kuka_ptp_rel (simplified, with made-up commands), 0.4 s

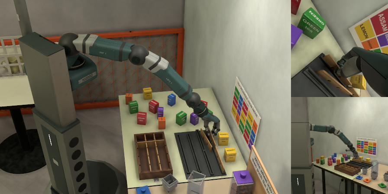R joints 59 87 48 9 -27, 427 -623 39, -22 -17 -96, 78 -62 -7, 0, tips 15 40 124, 21 54 126, 4 54 125. Torso joints 777. Base. Camera -827 -1345 1356, 58 55 -60, 68 -73 -2

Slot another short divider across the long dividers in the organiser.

PTP_REL {A1 0.01, A2 -3.32, A3 3.54, A4 -0.22, A5 -0.01}
